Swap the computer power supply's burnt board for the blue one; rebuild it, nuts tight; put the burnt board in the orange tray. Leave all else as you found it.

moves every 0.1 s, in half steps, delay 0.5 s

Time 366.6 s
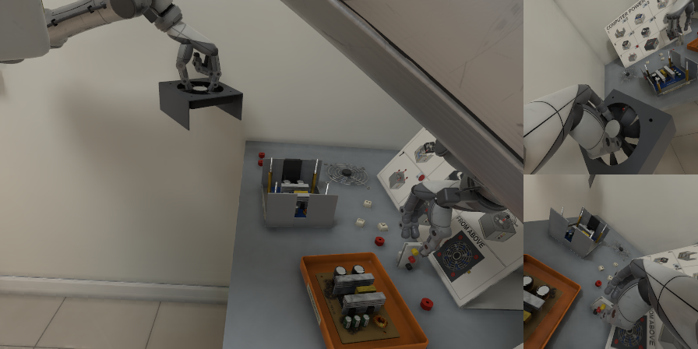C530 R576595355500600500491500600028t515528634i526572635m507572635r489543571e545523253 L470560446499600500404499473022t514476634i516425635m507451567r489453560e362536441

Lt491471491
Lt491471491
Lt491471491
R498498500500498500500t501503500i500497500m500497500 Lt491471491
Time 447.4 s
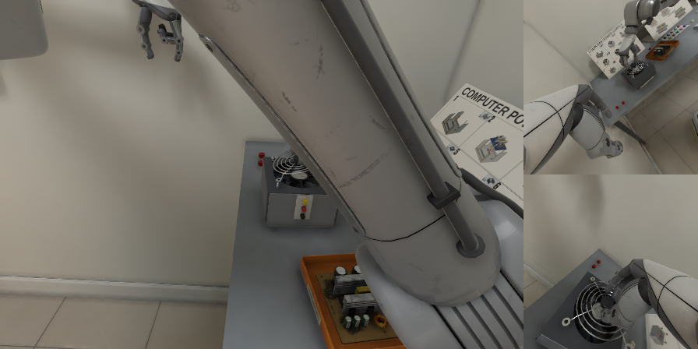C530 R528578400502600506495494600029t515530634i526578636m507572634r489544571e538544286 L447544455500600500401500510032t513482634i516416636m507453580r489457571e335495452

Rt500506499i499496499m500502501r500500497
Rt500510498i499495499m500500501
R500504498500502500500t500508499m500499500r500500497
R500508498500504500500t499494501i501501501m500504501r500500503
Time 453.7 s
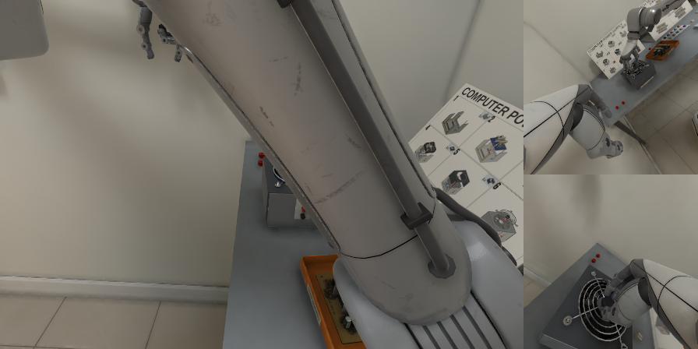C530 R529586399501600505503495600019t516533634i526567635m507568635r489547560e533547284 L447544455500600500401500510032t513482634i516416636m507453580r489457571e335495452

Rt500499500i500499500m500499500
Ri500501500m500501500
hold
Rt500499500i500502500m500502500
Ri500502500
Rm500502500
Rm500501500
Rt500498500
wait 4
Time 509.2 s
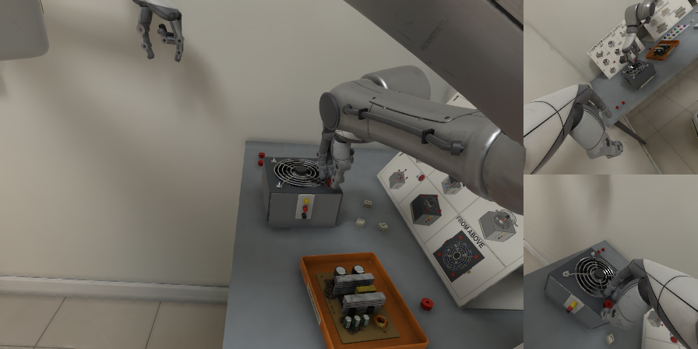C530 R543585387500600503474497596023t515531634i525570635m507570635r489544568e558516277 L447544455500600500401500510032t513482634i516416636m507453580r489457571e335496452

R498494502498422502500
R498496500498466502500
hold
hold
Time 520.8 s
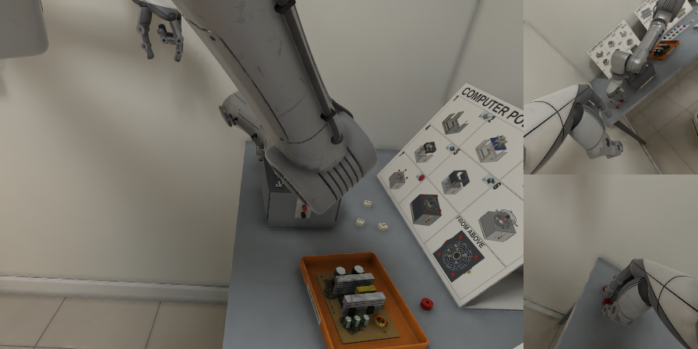C530 R510601447501600504513496599010t516536634i526562636m507562635r490544565e523547333 L447544455500600500401500510032t513482634i516416636m507453580r489457571e335495452

R503450482500464502500t501513496r499501499
R505460472498462502500t501513496r499501499
R506468462498462502500t501512496e550440494
R508480452500464500500t501512496e549444484
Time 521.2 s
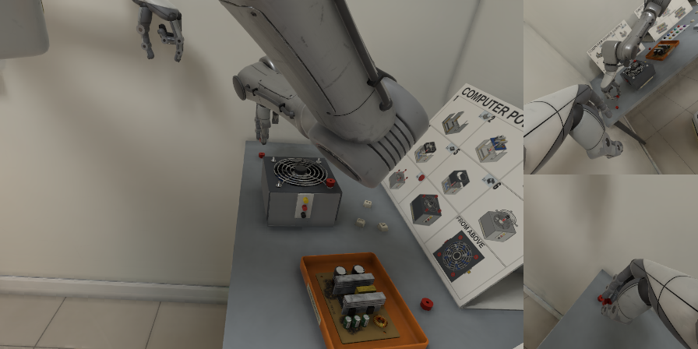C530 R510588447500600505487495599010t516536635i526561636m507562635r489545562e534537334 L447544455500600500401500510032t513482634i516416636m507453580r489457571e335495452

R510488444500464502500t501513496e543452476
R510492438498462502500t501513496e537458473
R511494436498462502500t501513496
R511496436498462500500t501513496
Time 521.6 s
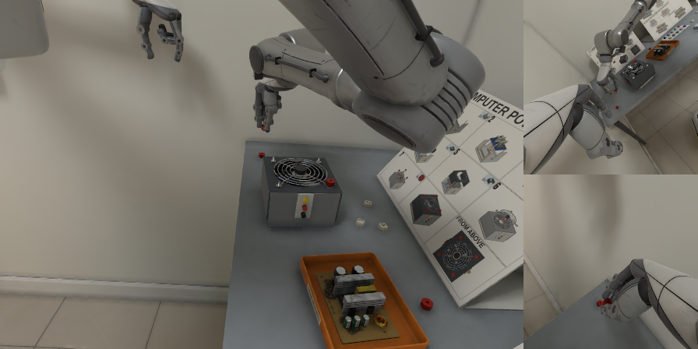C530 R511579443499600504462496592009t516536635i526561636m507562635r489546560e545526334 L447544455500600500401500510032t513482634i516416636m507453580r489457571e334495452

R511498436498464502500t501513496
R509498436498464502500t501513496
R508496440500466502500t501513496
R508496452500472500500t501513496
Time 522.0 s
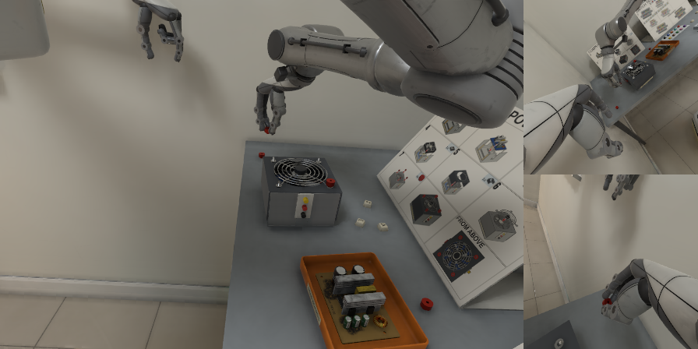C530 R512577431498600504439496579010t516536634i526561636m507562635r488546560e554516328 L447544455500600500401500510032t513482634i516416636m507453580r489457571e334495452

R505498464498480500500t501513496
R503500478498488502500t501513496
Rt501513496
R500500496498498500500t501513496
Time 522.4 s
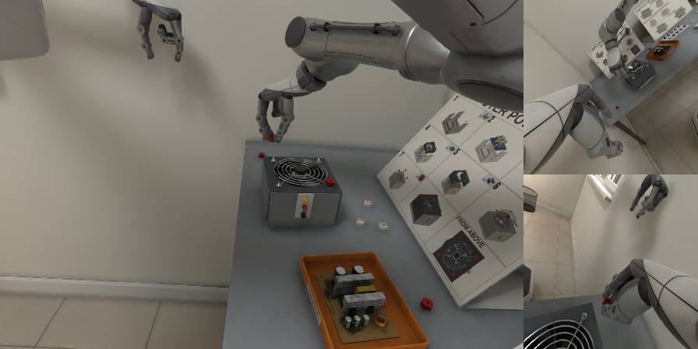C530 R514577419497600503421496561010t516536634i526561636m507562635r488546560e560510322 L447544455500600500401500510032t513482634i516416636m507453580r489457571e334495452

R500498496t501513496
Rt501513496
Rt501512496
R500498498t501512496
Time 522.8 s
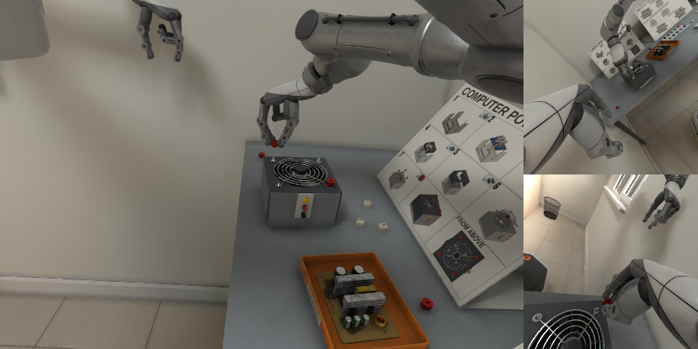C530 R515577413496600503414495551010t516536634i526561636m507562635r488546560e561508319 L447544455500600500401500510032t513482634i516416636m507453580r489457571e334495452

Rt501512496
Rt501513496
Rt501513497
Rt501512497
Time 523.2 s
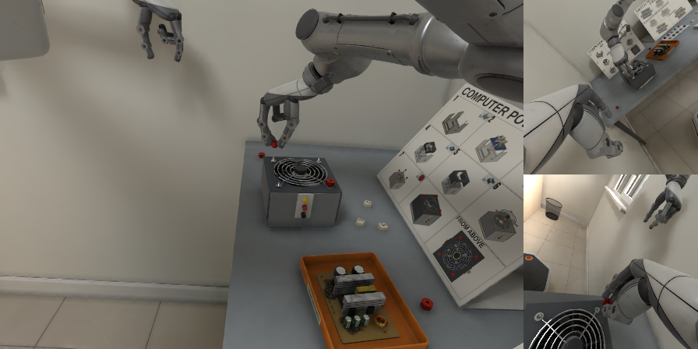C530 R515577413496600502414496550010t516536634i526561636m507562635r488546560e562508319 L447544455500600500401500510032t513482634i516416636m507453580r489457571e334495452

Rt501512496
Rt501513496
hold
Rt501513496
Rt501512496
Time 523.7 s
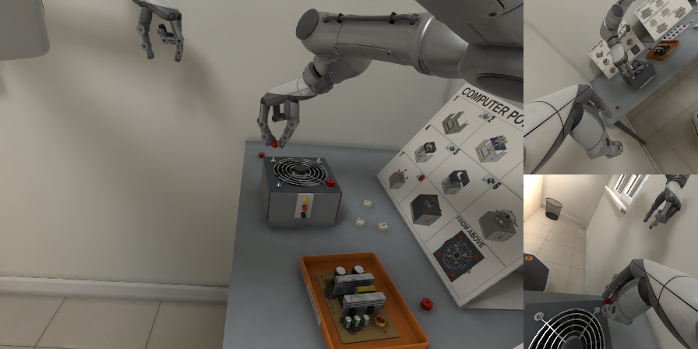C530 R516577413496600502414496550010t516536634i526561636m507562635r488546560e562508319 L447544455500600500401500510032t513482634i516416636m507453580r489457571e334495452

Rt501512496
R500500498t501512496
R500514496t501513497
R500526496t501513497
R500526496
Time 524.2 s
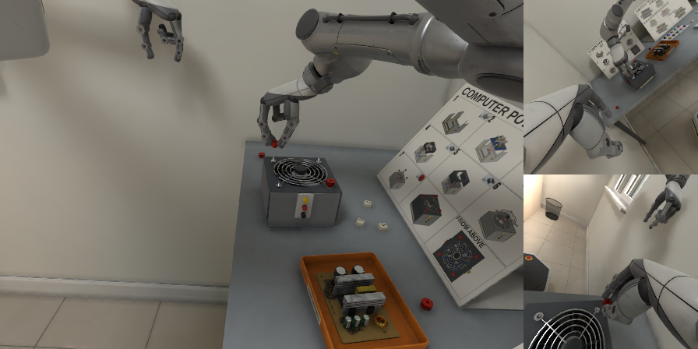C530 R515577413496600502414496550010t516536634i526561636m507562635r488546560e561508319 L447544455500600500401500510032t513482634i516416636m507453580r489457571e334495452

R500518498
R500512498
R498510498
hold
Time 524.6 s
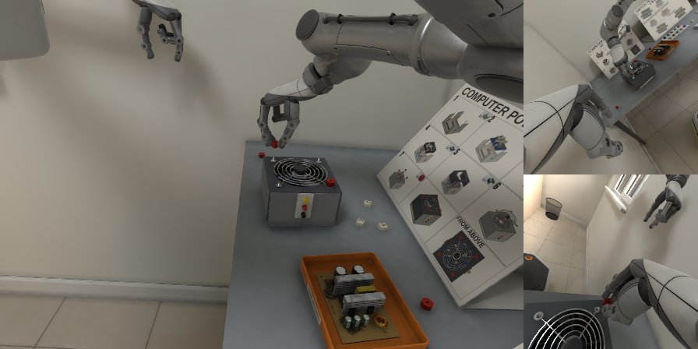C530 R516578413496600502414496550010t516536634i526561636m507562635r488546560e561508319 L447544455500600500401500510032t513482634i516416636m507453580r489457571e334495452

hold
hold
R500502496
R500504496502504500500
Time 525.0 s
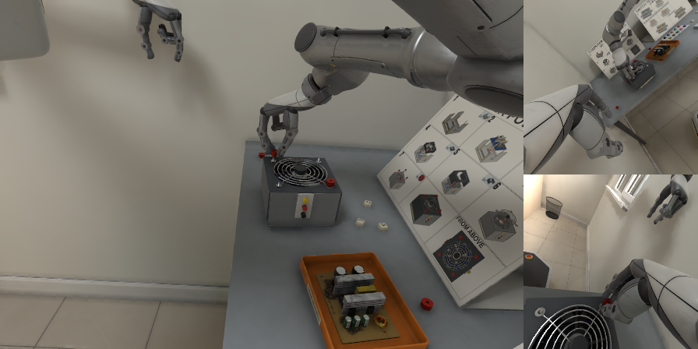C530 R516582413496600502414496550010t516536635i526561636m507562635r488546560e560511320 L447544455500600500401500510032t513482634i516416636m507453580r489457571e334495452

R500504498502514500500
R500502498500530500500
R500502496500560500500
R498500496500586500500
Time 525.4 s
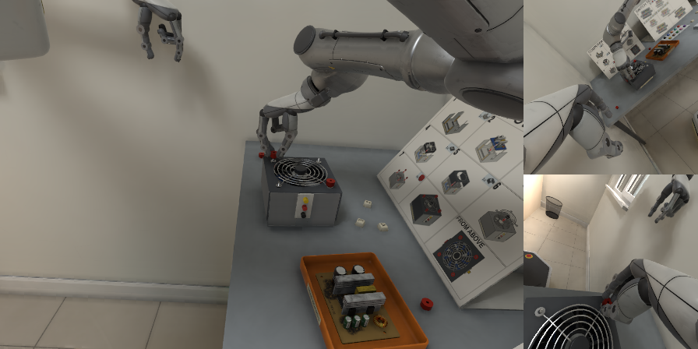C530 R515583413496600502414496550010t516536635i526561636m507562635r488546560e560511320 L447544455500600500401500510032t513482634i516416636m507453580r489457571e334495452

R496498496502600500500e445606426
R496498496502606498500
R496498498502610498500
R498498498504610498500
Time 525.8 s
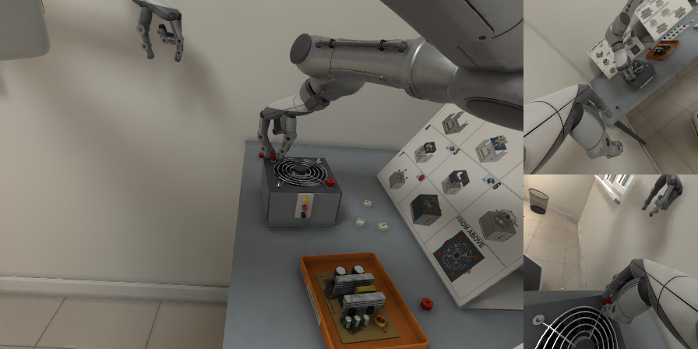C530 R516584413497600502423496563009t516536635i526561636m507562635r488546560e560513317 L447544455500600500401500510032t513482634i516416636m507453580r489457571e334495452

R498498498502610498500
R498498500500608496500
R498498500500608496500e375568563
R498498498500606496500
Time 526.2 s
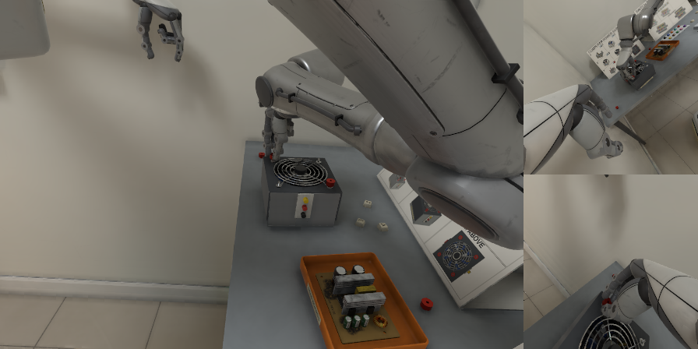C530 R516584413499600503483497599009t516536635i526561636m507562635r488546560e550531304 L447544455500600500401500510032t513482634i516416636m507453580r489457571e334495451

R498498498500592498500
R498498498498572498500e427512565
R498498498498542498500
R500498498498518498500
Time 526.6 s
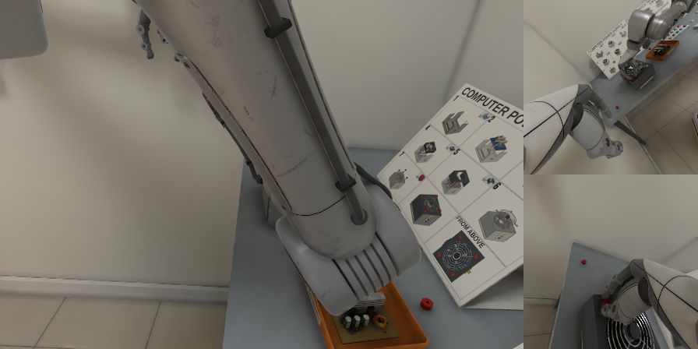C530 R516584413501600504557496582009t516536635i526561636m507562635r488546560e525553305 L447544455500600500401500510032t513482634i516416636m507453580r489457571e335495452

hold
hold
R500492498
R500486498
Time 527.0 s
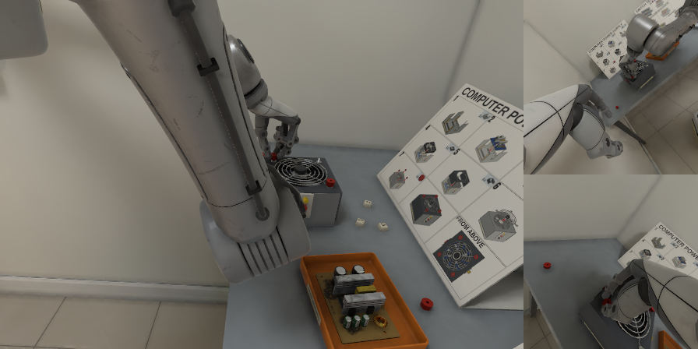C530 R516584413503600502594496534009t516536635i526561636m507562635r488546560e503561319 L447544455500600500401500510032t513482634i516416636m507453580r489457571e335496452

R500476498
R500468496
R498480496t500506498i499497500
Rt499495502i501505502m500503502r501498508
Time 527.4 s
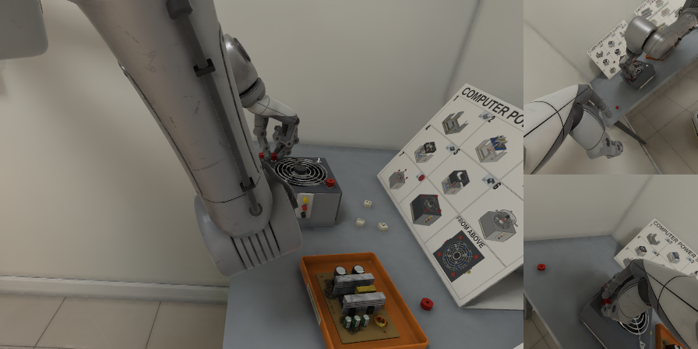C530 R516584413504600502595496532009t516536635i526561636m507562635r488546560e502561320 L447544455500600500401500510032t513482634i516416636m507453580r489457571e335496452

hold
hold
R500498498500484500500t499497500i500503500m500502500r500499505
R500496498500470500500t499495500i500505500m500505500r500499504
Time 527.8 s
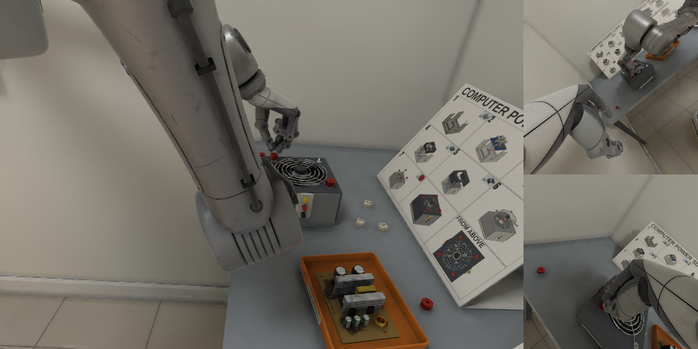C530 R515580413504600502595496532000t518545633i525556634m507558633r488546560e502560321 L447544455500600500401500510032t513482634i516416636m507453580r489457571e335495452

R502496496500464500500t499492500i500508500m500508500
R502498496500462500500t499491500i500509500m500509500e543490470
R500498496502460500500
R500496496502462502500
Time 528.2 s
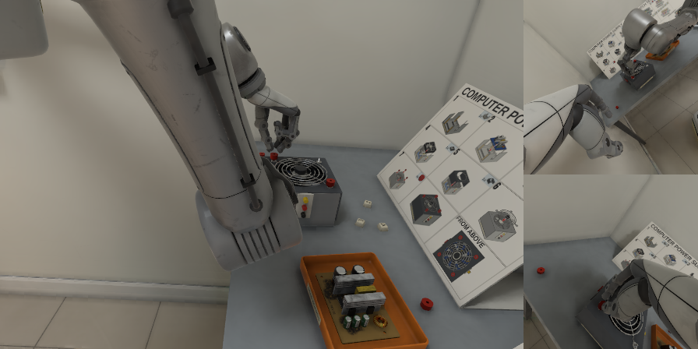C530 R515580413504600502594496533004t517540634i526561636m507561635r489544568e502560322 L447544455500600500401500510032t513482634i516416636m507453580r489457571e335496452

R500498496500462502500
R500498498500462500500
R500498498502462500500e547482476
R500496496502462502500
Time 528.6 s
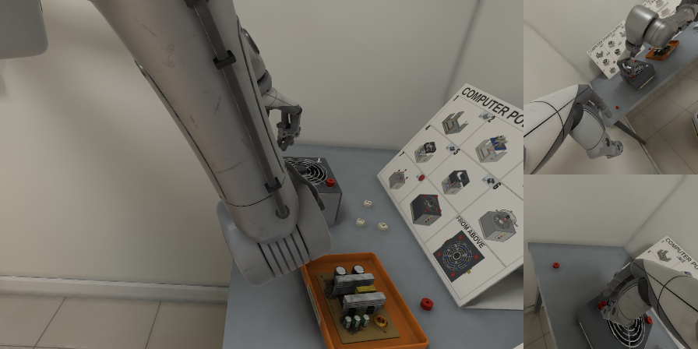C530 R516580413504600502582495557021t516532634i526569636m507569635r489543571e509559316 L447544455500600500401500510032t513482634i516416636m507453580r489457571e335495452

R502496496500462502500
R502496496500462502500
R500498498502462502500
R502498498502462500500
